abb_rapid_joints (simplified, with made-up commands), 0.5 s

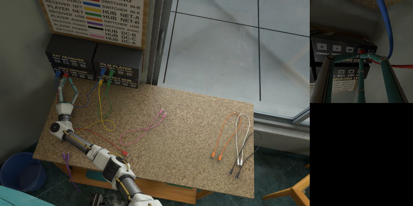R joints 39 -22 -68 49 107 52 -152, 705 334 187, 97 22 10, -24 93 29, 11, tips 0 -22 200, 6 -1 199, -6 4 200. Torso joints 455. Base. Camera 25 -122 1419, 45 -3 -89, 11 -99 8
MoveAbsJ [39.2,-22.3,-68.2,48.7,106.8,52.5,-151.5], v10, fine, tool0;
g_MoveTo 10.9;
Set_thumb [0.0,-21.9,199.6];
Set_index [6.1,-1.4,199.2];
Set_middle [-6.3,3.6,199.5];
Set_torso [454.5];
Set_base [0.0,0.0,0.0];

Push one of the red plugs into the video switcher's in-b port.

MoveAbsJ [39.6,-22.8,-68.0,47.2,106.6,52.3,-150.8], v20, fine, tool0;
g_MoveTo 23.5;
Set_index [19.8,16.1,204.6];
Set_middle [-6.7,2.9,200.0];
Set_base [0.1,-0.1,0.0];
